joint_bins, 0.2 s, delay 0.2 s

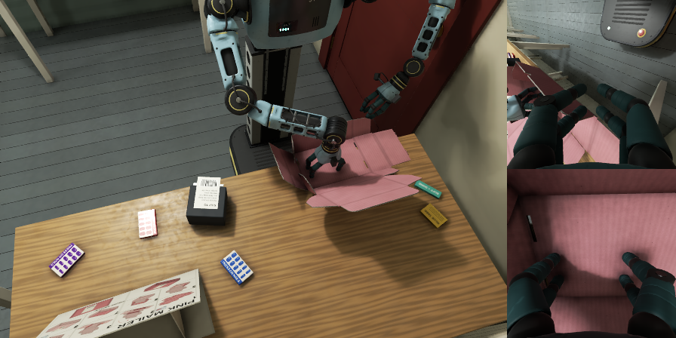R joints 49 5 -73 71 48 -87 -30, 447 26 16, 0 0 -100, -3 100 0, 85, tips 18 -51 131, 19 51 131, -19 50 131, -19 -51 131. L joints 13 95 -69 119 139 -24 -108, 273 268 41, 15 -66 -74, -17 72 -67, 13, tips 19 15 131, 19 -14 131, -19 -15 131, -19 15 131. Torso joints 737. Base. Camera 1014 -391 1140, -48 13 -87, 26 97 0

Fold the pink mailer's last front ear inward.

128 128 128 128 128 128 128 195 128 128 128 128 128 128 128 129 128 128 128 128 128 128 128 128 128 128 128 31 128 128 128 128 128 128 128 128 128 128 128 128 128 128 128 128
